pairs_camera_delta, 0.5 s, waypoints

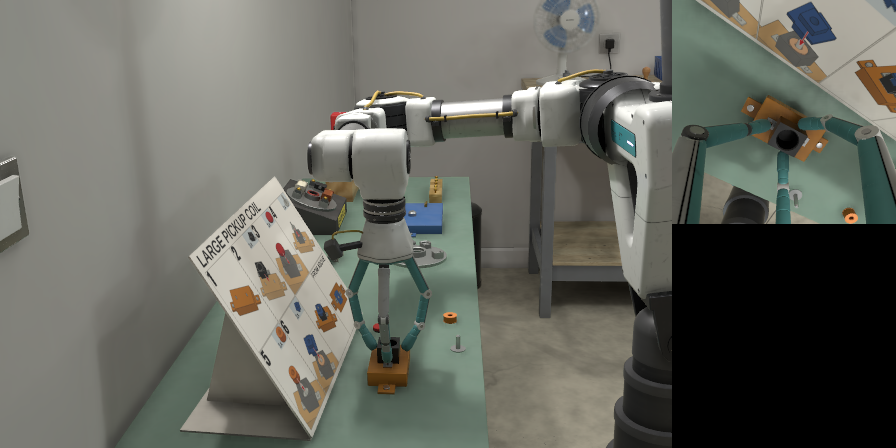R 78 183 1205, 5 95 31, 13 -32 94, 41, tips 0 -26 199, 24 13 199, -24 12 199. Camera 583, -5 -95 -30

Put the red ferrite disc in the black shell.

position x=-3 y=-44 z=+30 rotation rx=+0.2 ry=+5.5 rz=+1.7 grip=+1 thumb thumb_x=+0 thumb_y=-1 thumb_z=+0 index index_x=+0 index_y=+0 index_z=+0 middle middle_x=+1 middle_y=+1 middle_z=+0
